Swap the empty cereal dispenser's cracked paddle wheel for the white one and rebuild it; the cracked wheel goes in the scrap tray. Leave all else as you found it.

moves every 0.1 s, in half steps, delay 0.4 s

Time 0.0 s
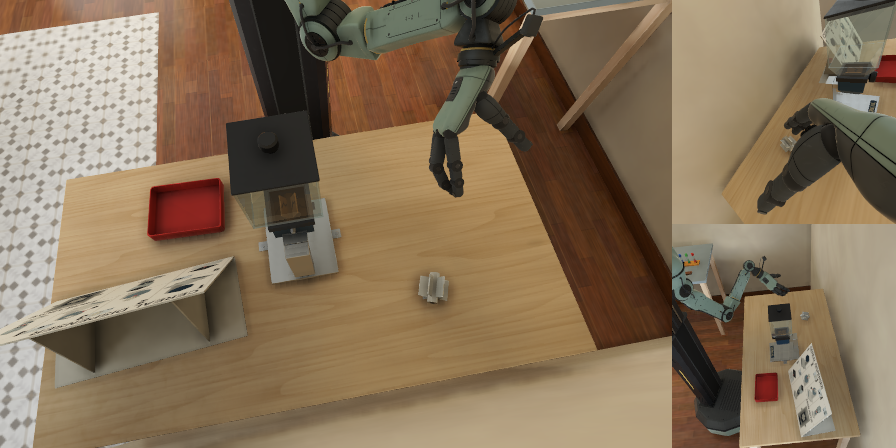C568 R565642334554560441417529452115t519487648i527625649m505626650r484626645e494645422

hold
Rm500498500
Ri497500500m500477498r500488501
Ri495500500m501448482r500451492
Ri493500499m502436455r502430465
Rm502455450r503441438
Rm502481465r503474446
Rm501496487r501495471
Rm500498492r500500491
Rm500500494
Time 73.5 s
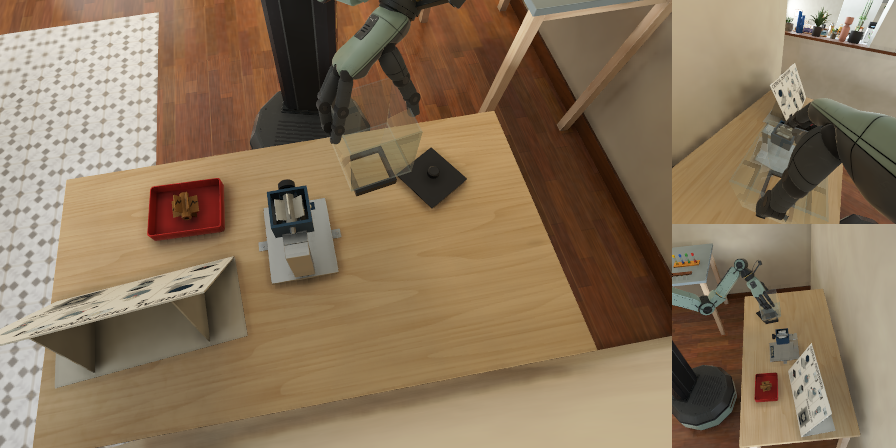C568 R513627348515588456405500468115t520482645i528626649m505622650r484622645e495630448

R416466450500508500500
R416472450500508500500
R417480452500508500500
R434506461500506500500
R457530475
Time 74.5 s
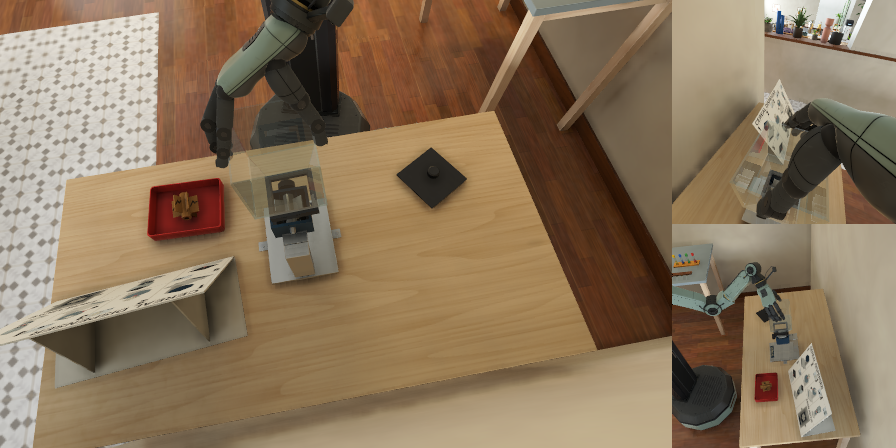C568 R475614325510589455402501482115t519483644i528626649m505622651r484622645e481615427

hold
hold
R499500502501500502500
R496504501499500504500t499523504i498480505r500494501
R496506499499502504500
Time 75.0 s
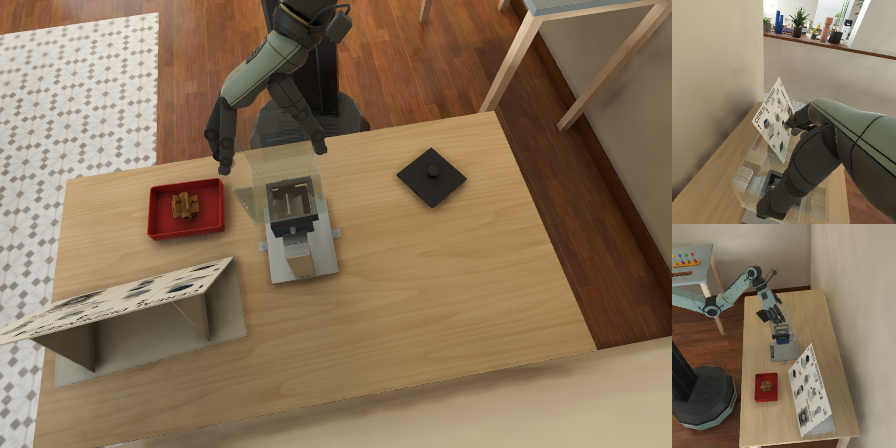C568 R475618325509588454402501482115t519482644i528626649m506622650r484622646e480617429

R498504501
R500504500
R501506502
R499506502
R499506502
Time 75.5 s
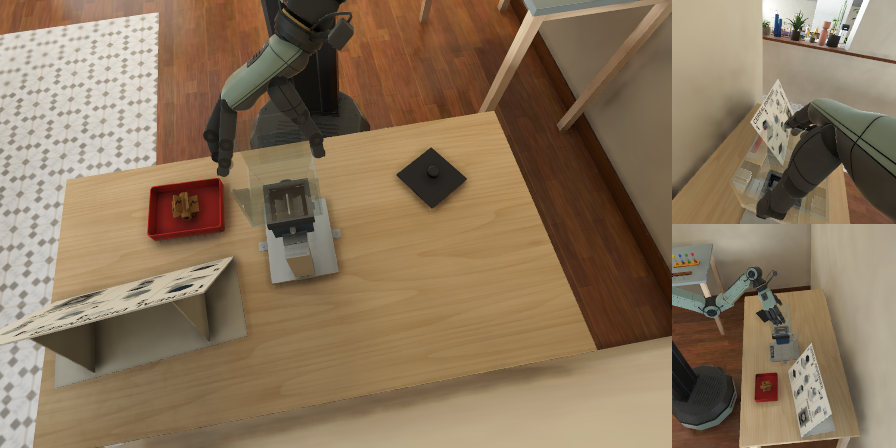C568 R474619325506589454401498483115t519482644i528626649m506622650r483622646e480618429

R501506502
R500506500
hold
hold
Rt499511503i499490503m500495501r501497501
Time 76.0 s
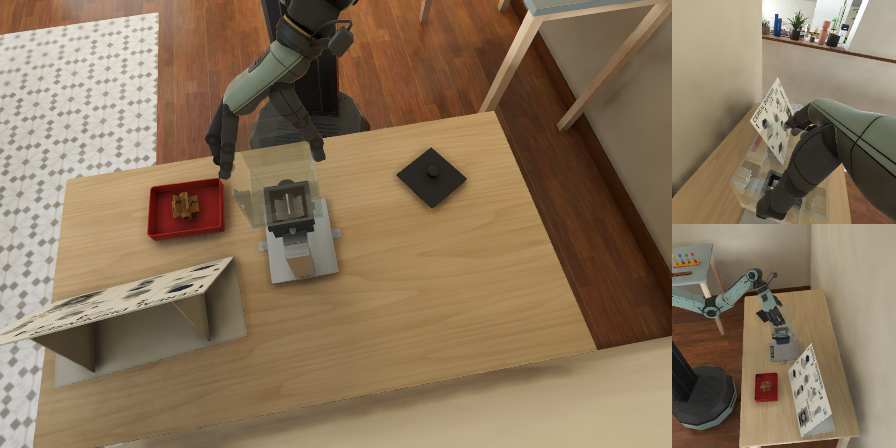C568 R474622325506589454401498483115t519482644i528626649m506622650r483622646e480619430

Rt499500500i500501500m500500501r500500501
Rt500500499m500501500r500501500
Rt500500499i500501500
Ri500501500m500501500r500501500
Rt501500500i500501499m500501500r500501500
Rt500496498i500509495m500505498r500505498
Rt502491495i499507494m500512493r500511494
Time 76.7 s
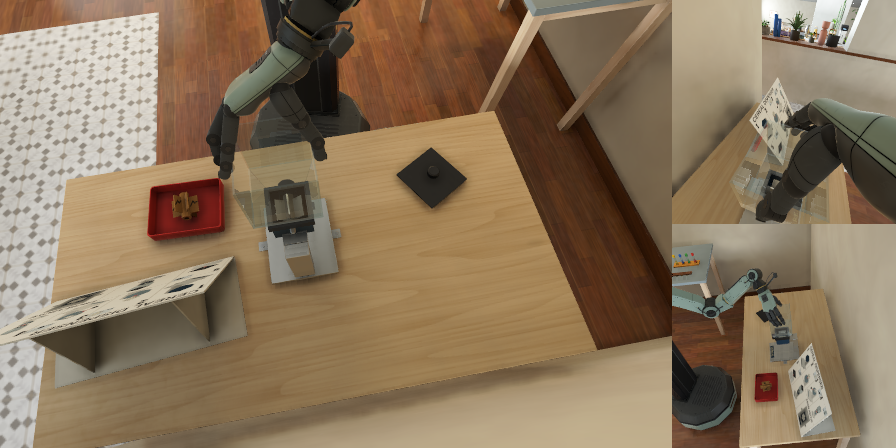C568 R474622325506589454401498483115t519480643i528627648m505623651r483623646e480619430

R502500499t501487492i499512489m500512492r501511493
Rt499493496i500509492m500512492r501509494
Rt499499498r500508495
R498496501t499503502i500502500
R498482501t500502501
R500464500t500502501
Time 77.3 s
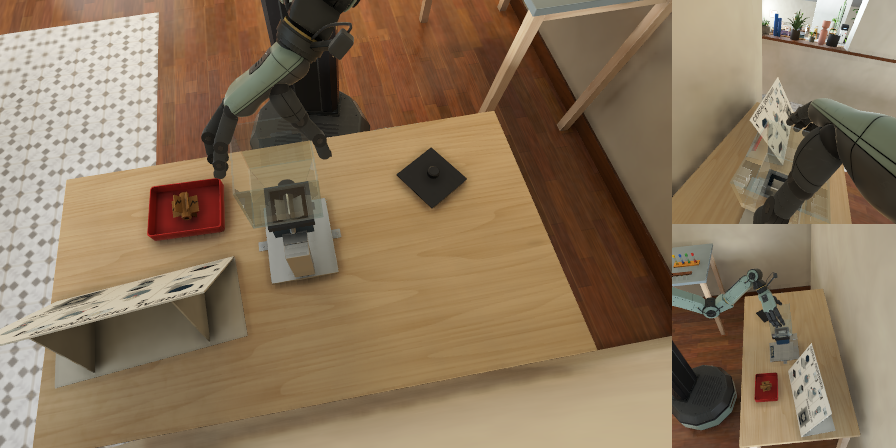C568 R474622325506589454401498483115t520470638i527635643m505634644r484634641e480619430

R500454500
R500456500
R500464500
R500474500
R500488500
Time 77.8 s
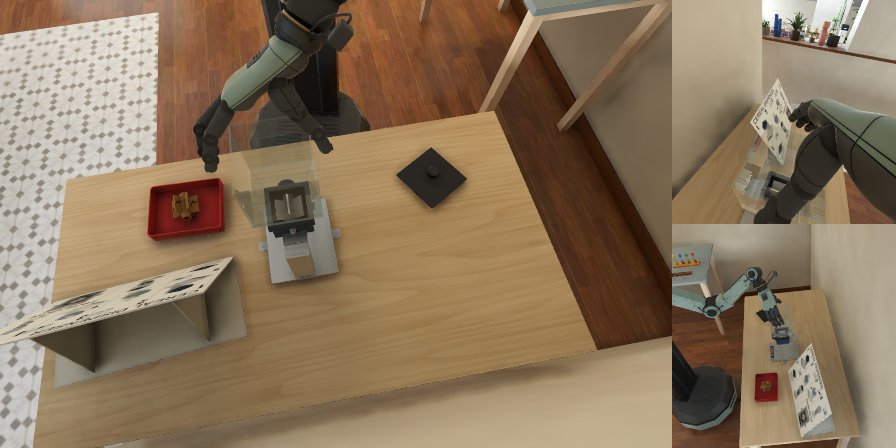C568 R474618325506589454401498483115t519470638i527641639m505641640r484641636e480617429

R500496500
hold
hold
Rt500501500i500499501m500499500
Rt500504503i497496504m500482504r500490503
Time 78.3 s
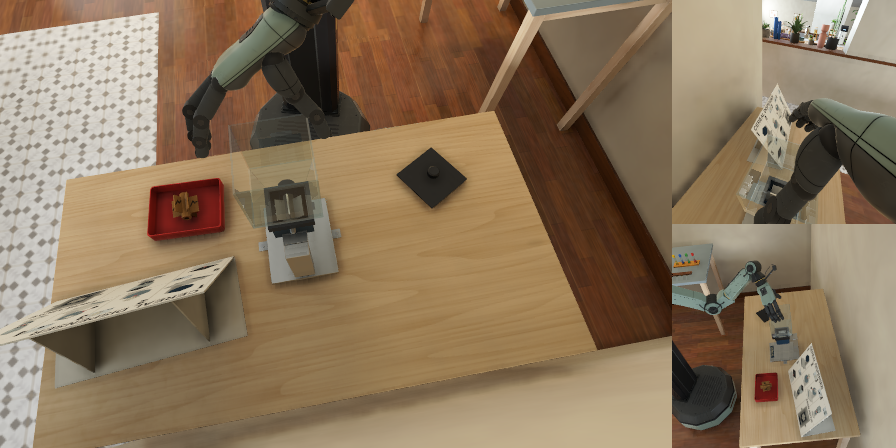C568 R474610325506589454401498483115t519471638i527641639m505641640r484641636e481613426

Rt501508506i495490507m500439492r500450502
Rt499513508i494486508m502421466r501416474
Rt500512507i495488506m503438449r502425445
Rt501508504m503473465r501462450
Rt501504502m501494486r501491475
Rm500499493r501499489
Rr501500494
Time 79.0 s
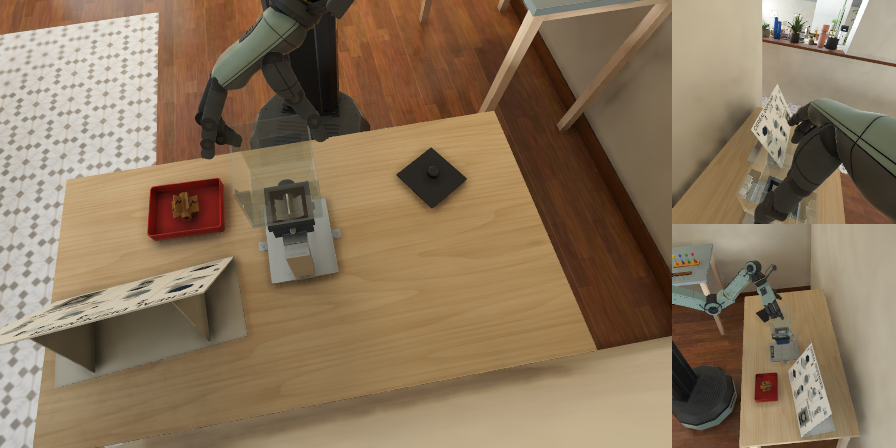C568 R474610325506589454401498483108t519479644i522632646m505580630r485587635e481613426

Rm500499496
hold
hold
hold
hold
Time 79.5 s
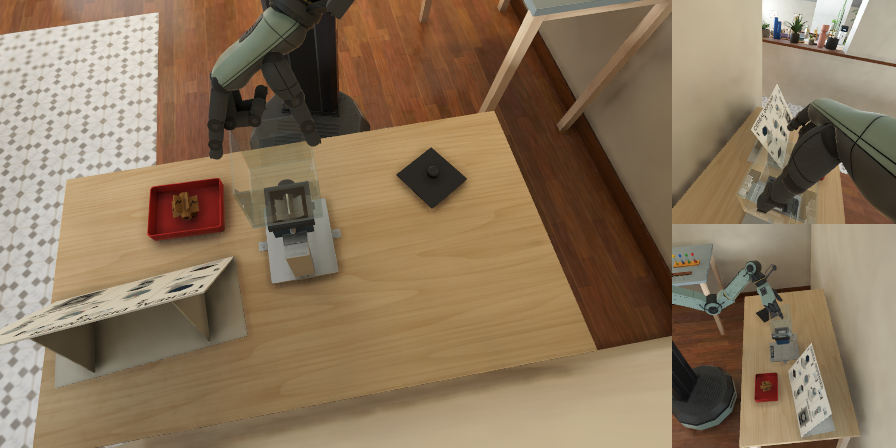C568 R474610325506589454401498483083t520487648i519625648m508553591r486548581e481613426

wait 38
R521498515498496501500t500507501i500492502
R544496529498494501500t500511501i500488502
R567496543498494499500t499512501i500487501
R582498551498492499500t499511500i500489500
R585504554498490499500t500511500i500490500
R585512554498490499500t500511500i500490500
R584522552497488497500t500511500i500489500
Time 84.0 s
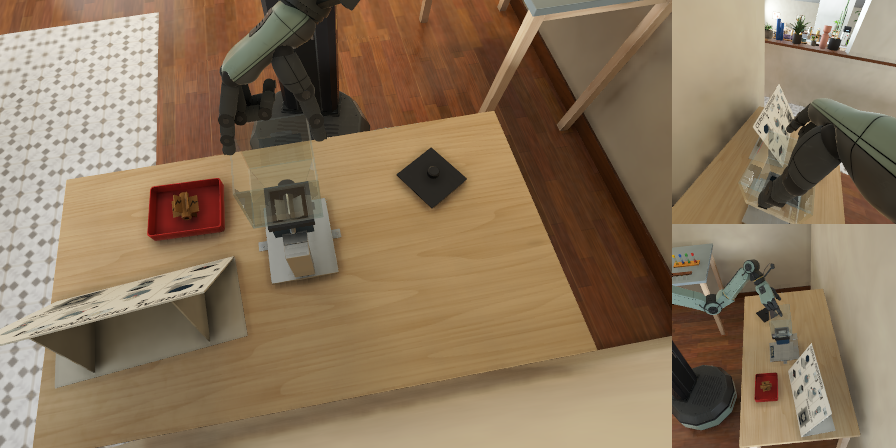C568 R479609328507588453402498481072t520494648i519617650m508552590r487549580e483615428

R582532551497488497500t500511500i500489500
R577544550497488497500t500510500i500489500
R573552547498488499500t500510500i500490500
R566562541498490499500t500509500i500495500
R561572538497490497500t500501500i500496500
